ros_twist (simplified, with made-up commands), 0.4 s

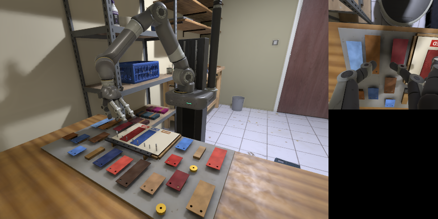R 498 -216 79, 0 1 -100, -1 100 1, 35, tips 0 -30 176, 30 124 157, 0 28 178, -30 124 157. Base. Camera 1014 457 408, -79 -51 -35, -53 85 -3

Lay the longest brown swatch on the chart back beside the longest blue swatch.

twist: {linear: {x: -0.012, y: -0.068, z: -0.052}, angular: {x: 0.00, y: 0.00, z: 0.00}}
gripper: {position: 0.035}
thumb: {thumb_x: 0.000, thumb_y: 0.000, thumb_z: 0.000}
index: {index_x: 0.000, index_y: 0.000, index_z: 0.000}
middle: {middle_x: 0.000, middle_y: 0.000, middle_z: 0.000}
ring: {ring_x: 0.000, ring_y: 0.000, ring_z: 0.000}
cmd_vel: {linear: {x: 0.000, y: 0.000}, angular: {z: 0.000}}
